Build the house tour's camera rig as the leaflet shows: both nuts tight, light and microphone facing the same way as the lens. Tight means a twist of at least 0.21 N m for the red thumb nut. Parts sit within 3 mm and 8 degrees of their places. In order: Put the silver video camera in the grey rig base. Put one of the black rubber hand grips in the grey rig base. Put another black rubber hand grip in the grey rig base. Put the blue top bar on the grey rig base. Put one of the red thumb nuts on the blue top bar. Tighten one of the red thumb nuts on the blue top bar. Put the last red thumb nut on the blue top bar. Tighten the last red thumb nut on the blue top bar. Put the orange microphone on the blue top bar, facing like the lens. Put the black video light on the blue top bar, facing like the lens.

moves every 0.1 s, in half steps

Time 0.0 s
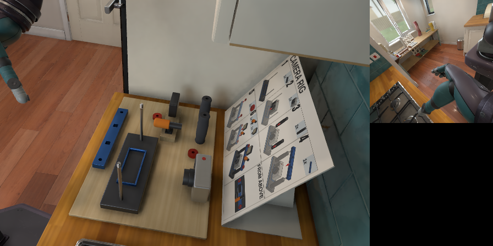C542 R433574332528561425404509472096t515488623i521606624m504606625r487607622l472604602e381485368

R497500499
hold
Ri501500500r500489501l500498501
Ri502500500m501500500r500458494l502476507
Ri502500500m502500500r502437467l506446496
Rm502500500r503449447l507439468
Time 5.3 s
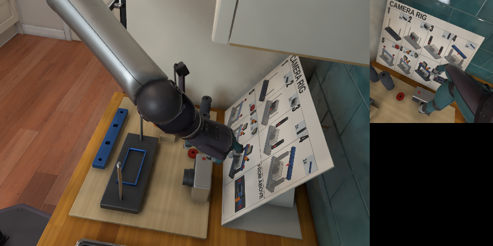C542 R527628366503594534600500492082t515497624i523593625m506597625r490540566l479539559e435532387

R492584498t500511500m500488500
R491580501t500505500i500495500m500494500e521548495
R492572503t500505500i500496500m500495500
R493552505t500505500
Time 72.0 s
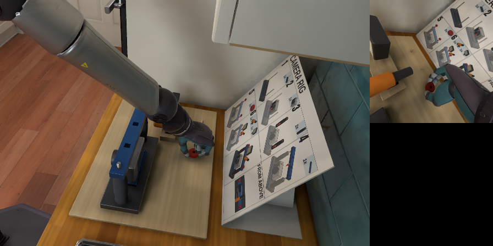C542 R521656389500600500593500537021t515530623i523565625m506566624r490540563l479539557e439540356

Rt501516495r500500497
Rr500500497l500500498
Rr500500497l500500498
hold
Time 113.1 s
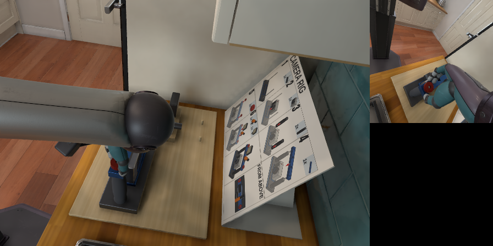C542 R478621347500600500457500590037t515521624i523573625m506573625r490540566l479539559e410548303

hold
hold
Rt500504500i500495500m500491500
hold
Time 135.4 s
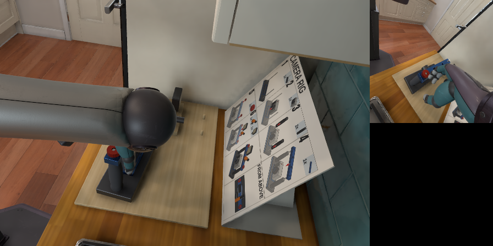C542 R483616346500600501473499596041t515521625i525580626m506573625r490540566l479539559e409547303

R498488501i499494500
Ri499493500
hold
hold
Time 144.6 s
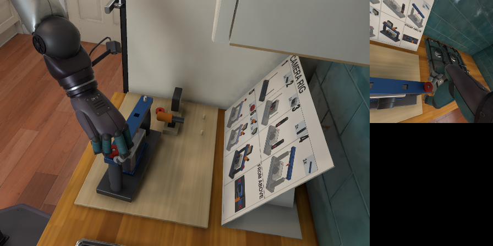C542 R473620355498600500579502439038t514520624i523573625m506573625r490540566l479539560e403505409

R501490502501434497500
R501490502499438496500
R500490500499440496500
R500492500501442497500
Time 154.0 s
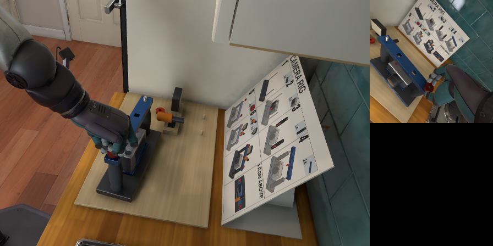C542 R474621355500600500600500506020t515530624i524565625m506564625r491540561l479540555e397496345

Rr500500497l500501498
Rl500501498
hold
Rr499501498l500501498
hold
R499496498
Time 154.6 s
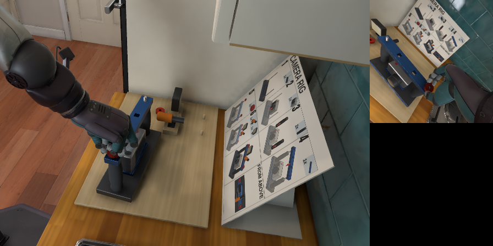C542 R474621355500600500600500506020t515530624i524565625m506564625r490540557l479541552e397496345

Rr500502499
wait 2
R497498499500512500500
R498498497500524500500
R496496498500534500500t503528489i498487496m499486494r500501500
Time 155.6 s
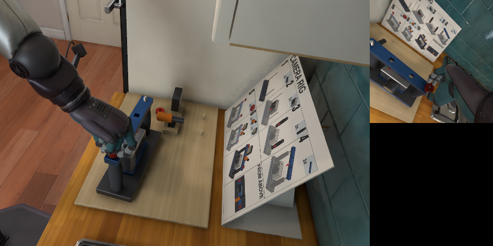C542 R474621356500600500598501483019t511530624i524563625m506565625r490543556l478542551e400494362

R497496492499540498500t511536483
R497496492499530498500
Rt511536483i496482493m501484492
hold
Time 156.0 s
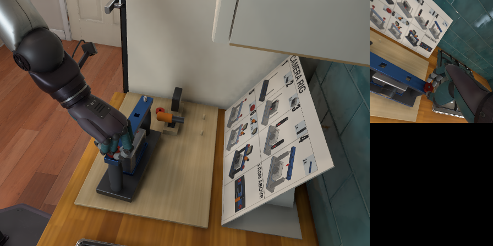C542 R474621355500600500594500467017t511530623i525564625m505562625r490543556l478542551e402494374

hold
hold
Rt512536483
R497498499500504500500
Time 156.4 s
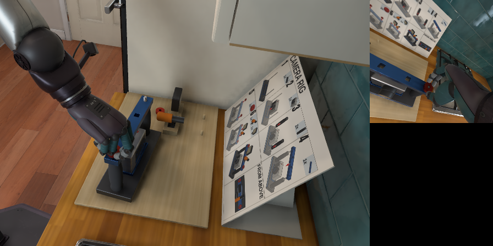C542 R474621355500600500594500465018t511530624i524564625m506562625r490543556l478542551e402494375

R497498499500512500500
R496498498500524500500
R496498498501534502500t513536483i496481493
R498498497500536500500
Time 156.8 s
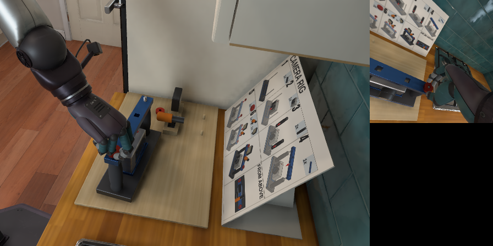C542 R474621355500600500592500460018t511530624i524564625m506562625r490543556l478542551e402495382

R498496497500530500500t515536482
hold
hold
hold
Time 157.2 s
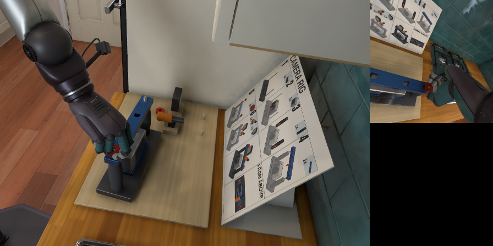C542 R474620355500600500585500447018t511530623i523565625m506562625r490543556l478542551e403498393

Rt516537482
hold
Rt513528489i498485495m499488495
Rt504510498i500495499m500496499
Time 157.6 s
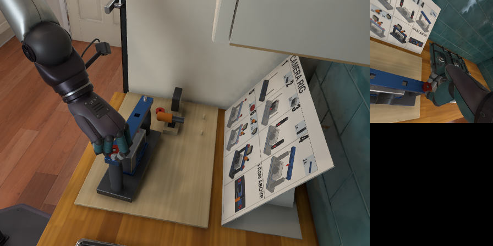C542 R473620354500600500584500446016t514531624i523566625m506558623r490543556l478542551e403498393

Rt497498500i501500500m500505502
Rt497497500i500503500m501508502
Rt498495500i500504500m500509501
Rt501489500i500510500m500513500r500499502l500500503
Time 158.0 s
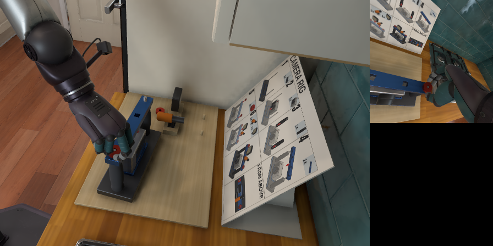C542 R474620354500600500584500446025t511527624i524569625m507565625r490543556l478542551e403498395

Rt503491500i500507500r500498506l500499503
Rt503495500i500502500m500505500r500499504l501498506
Rt502500500i500499500l500499503
Rr500500502l500500503
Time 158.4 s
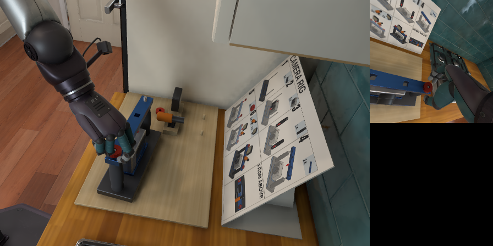C542 R474620354500600500584500446040t514519624i524574626m506574625r490541561l479540556e403498395

Rl500500502
hold
Rt501500500r500500502
Rl500500501
Rr500500502
hold
Rr500499501l501499501
Rr500499501
hold
R496500498
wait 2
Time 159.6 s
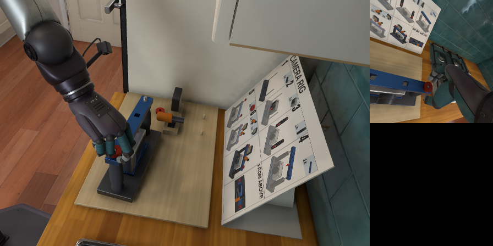C542 R474620354500600500584500446039t515519624i524574626m506574625r490540566l479539560e403498394

hold
R496500501500484500500
R498500504500468500500
R499500503500454500500
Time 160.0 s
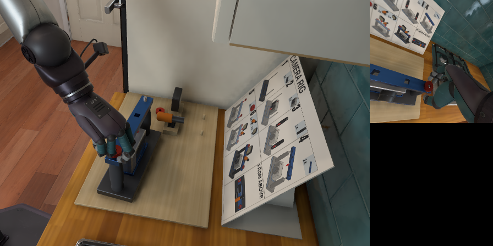C542 R473621355499600500589501454039t515519624i524574626m506574625r490540566l479539560e403497389

R500498500502448499500
R500496500502444499500
R498494501502440499500
R498492501501438497500
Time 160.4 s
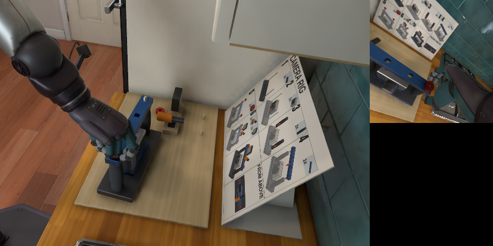C542 R474621355499600500598501481039t515519624i524574626m506574625r490540566l479539560e401494366

R500492500501438497500
R499494498501454497500
hold
R500496500502488499500
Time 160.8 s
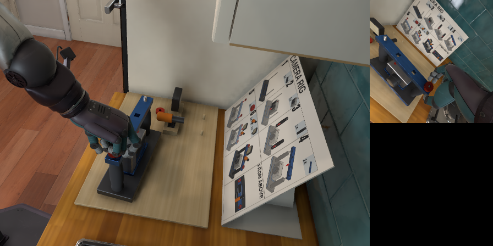C542 R474620355500600499600500504039t515519624i524574626m506574625r490540566l479539560e398495347

R498498501
hold
hold
hold
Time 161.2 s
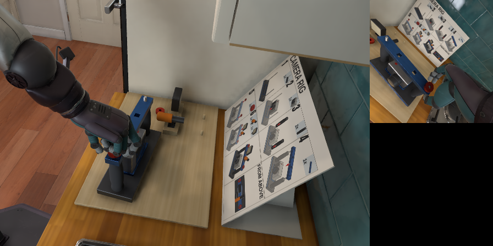C542 R474620355500600500600500506039t515519624i524574626m506574625r490540566l479539560e397496345

Rt500504500i500494500m500496500
hold
Rt500504500i500494500m500496500
Rt500503500i500494500m500496500
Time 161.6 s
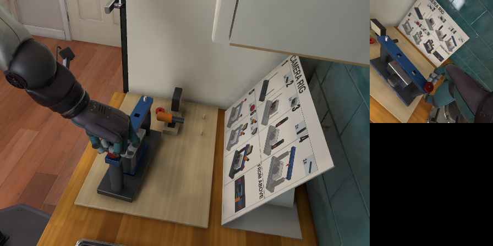C542 R474620355500600500600500506030t515523624i524568626m506570625r490540566l479539560e397496345

Rt500503500i500497499m500496500
Rt500503500i500499499m500496500
Rt500504500m500495500
Rm500501500
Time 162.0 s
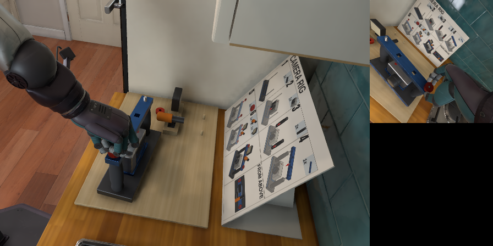C542 R474620355500600500600500506025t515527624i524568625m506566626r490540566l479539560e397496345

Rt500504500i500501500m500501500
Rt500504500
hold
Rt501512497i499493499m500493498r500500499l500500499
Rt502525490i498486496m499486494r500500497l500500497
Rt504535483i497480493m499480491
Rm499482492r500500497l501500497
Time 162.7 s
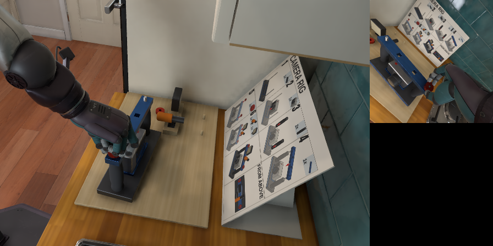C542 R474621355500600500600500506019t516532624i524567625m506566625r490540563l479539557e397496345

Rt503532486i497483495m500483493r500500497l501501497
Rt502524490i498487496m500487495
Rr500500497l500500498
Rr500500497l500500498
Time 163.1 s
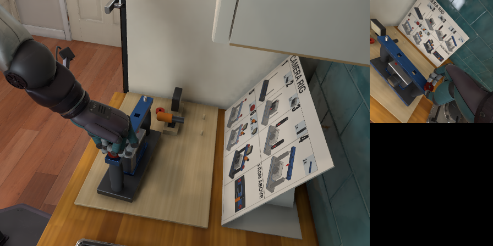C542 R474620355500600500600500506020t515531624i524567625m506566625r491540560l479539554e397496345

Rl500500498
hold
Rr499501499l500501499
R497498499500510500500
R497498499500522500500
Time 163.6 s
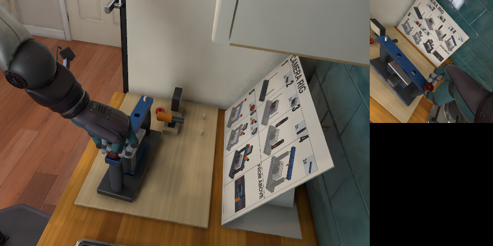C542 R474621355500600500600500505020t515531624i524566625m506566625r490541557l479540552e397496345

R496498498500532500500r500501499l500501499
R496498498500538500500t503527490i498486496m500486495
R497498495500540500500t504530487i498484495m500484493r500501499l500501499
R497498495500540500500t506534485i497483494m499482492r500502499
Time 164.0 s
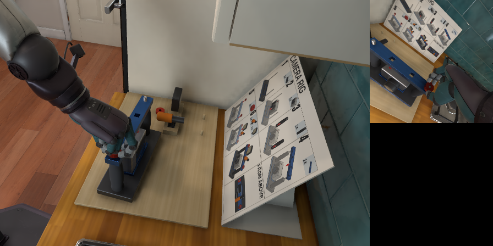C542 R474621355500600501599500485019t512531623i525565625m507566625r490542556l478542551e400494358

R495498493500540500500t508535483i497483494m499481491
R495498493499540498500
R497498492499530498500i496483494m499480491
hold
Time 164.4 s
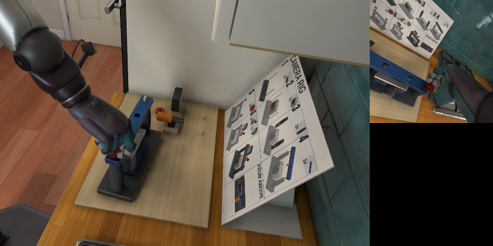C542 R474621356500600501595500468018t509532623i525564625m507567625r490543556l478542551e401494372

R496498491t513535484
hold
Rt515535483
hold
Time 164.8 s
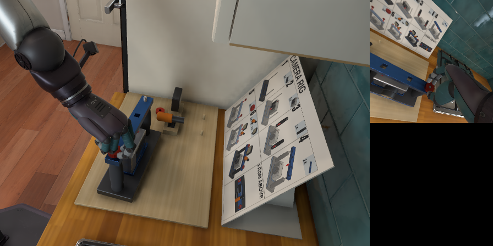C542 R474621356500600501594500466018t509532623i525564625m507567625r490543556l478542551e402494374

Rt512528489i497488496m499484494
Rt504510498i499496499m500494499
Rt499499500i500501500m500501500
Rt499497500i500503500m500503500
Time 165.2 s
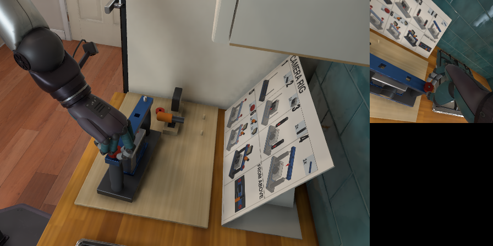C542 R474620355501600500594500466021t510530624i526566625m507567626r490543556l478542551e402494374

Rt499496500i500504500m500506500
Rt502488500i499509500m500508500r500498504l500498504
Rt504490501i499510500m499504500r500499504l500499503
Rt505494500i499504500r500498507l501498506
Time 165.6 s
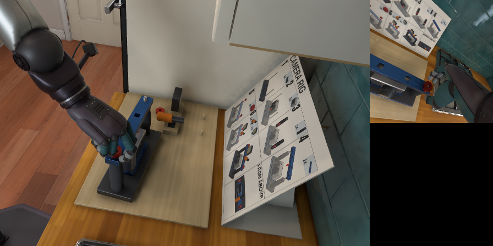C542 R474620354500600500594500465040t512520624i525577625m506574626r490542559l478540554e402494374

Rt503499500i499499500l500500503
Rt502500500i499497500r500500503l500500503
Rr500500502l500500502
Rr500500502
hold
R497498499r500500502l501500501
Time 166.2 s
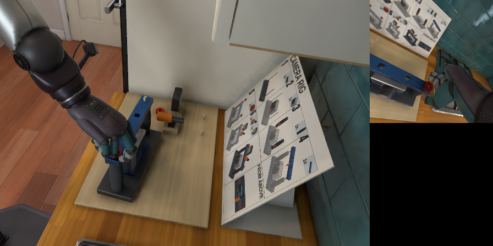C542 R474620354500600500594500465039t515519624i524574625m506574626r490541566l479540559e402494375

hold
R497494499t500499500i500501500m500501499
R497474502
R498452508500498500500m500501500l500499500
R502444528496486498500
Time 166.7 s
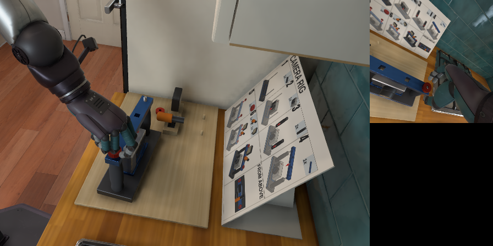C542 R474617355500600500594500466041t514519624i524575625m506575625r490541566l479539559e400493376

R507448549492470496500
R511460565488458494500
R512468574487454495500
R513472579485452493500
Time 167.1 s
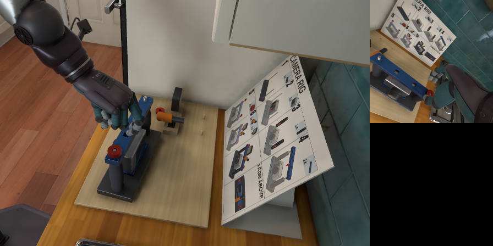C542 R476611364503600495599496485041t514519624i524575625m506575625r490541566l479539559e394490378

R513474581485450493500
R514474583487450492500
R513474581487450492500
R513474581487450492500
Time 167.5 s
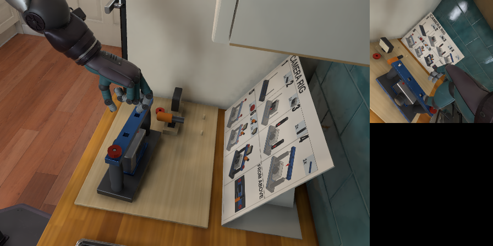C542 R479607377509599489599492512041t514519624i524575625m506575625r490541566l479539559e391489376

R511474582487450492500
R511474582488450494500
R513474581488452494500
R513474581488452494500
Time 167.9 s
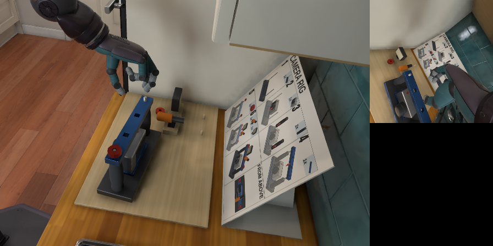C542 R481603389516598485592491538041t514519624i524575625m506575625r490541566l479539559e391489373

R513476581487450492500
R513478581487450492500
R511484580487450492500
R512496577487450492500
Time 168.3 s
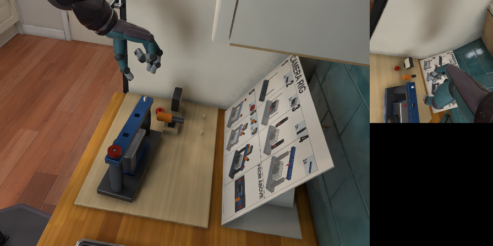C542 R483601400523596483581491558041t514519624i524575625m506575625r490541566l479539559e393489370

R511510575487452492500
R511528572488454494500
R509544569488456494500
R510564566491460494500
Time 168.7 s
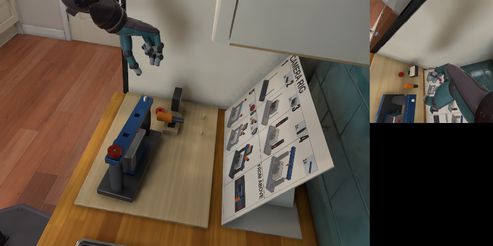C542 R486605413531594483561493579041t514519624i524575625m506575625r490541566l479539559e400493367

R507580563491462494500
R508598560492464496500
R508614558492466496500
R507626556491466494500
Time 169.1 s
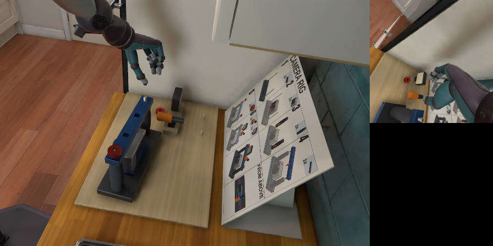C542 R488619422536592486545496589041t514519624i524575625m506575625r490541566l479539559e413502368

R507634556491466494500
R506636554491466494500
R505630550492468496500
R503596537495476496500
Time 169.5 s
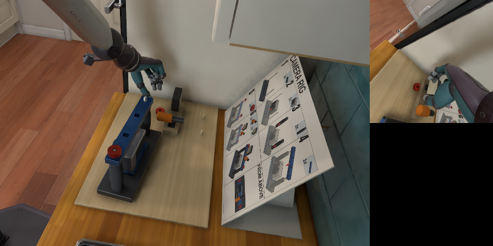C542 R490640431541591488529500596041t514519624i524575625m506575625r490541566l479539559e428517372

R500558522
hold
hold
hold
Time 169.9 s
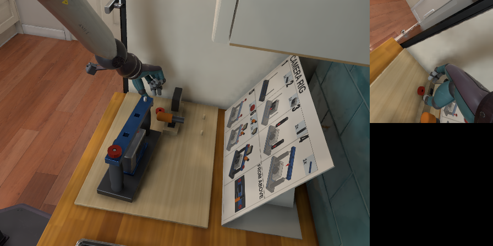C542 R490645433542590489525500597041t514519624i524575625m506575625r490541566l479539559e432523374

hold
R507526495
R515550494501498497500e530552491
R521566492
R523560491
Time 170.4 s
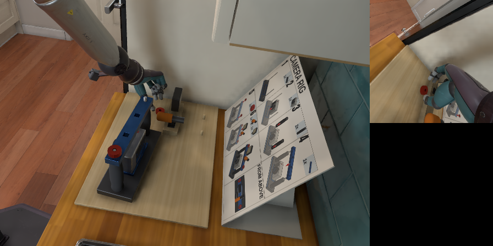C542 R492651432542590489524500597041t514519624i524575625m506575625r490541566l479539559e435529373

R517542493
R509524496
hold
hold
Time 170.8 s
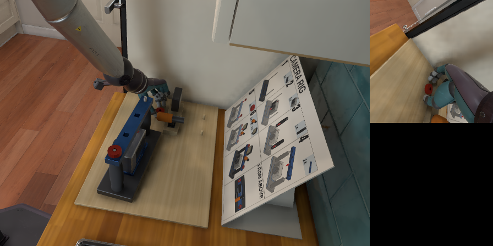C542 R494656432543590490524500597041t514519624i523574625m506575625r490541566l479539559e438534372

R499504496
Ri500502501
hold
hold
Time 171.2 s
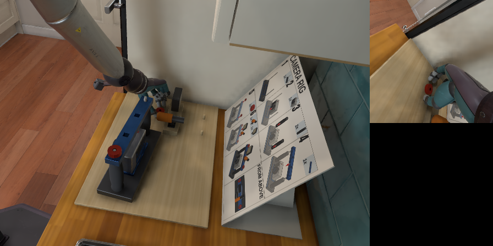C542 R494656432543590490524499597041t514519624i523574625m506575625r490541566l479539559e438535371

R500504493498502501500i501503501
R500504493497502502500
hold
R500504493
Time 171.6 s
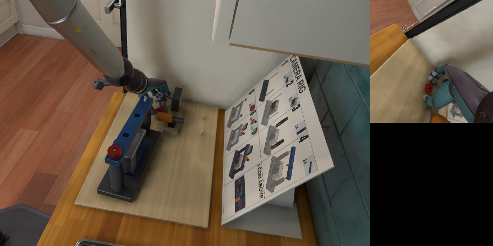C542 R494656432543590490524500597041t514519624i524575626m506575625r490541566l479539559e438534371

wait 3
Ri501501500
hold
hold
Rt501511500i500488500m500488500
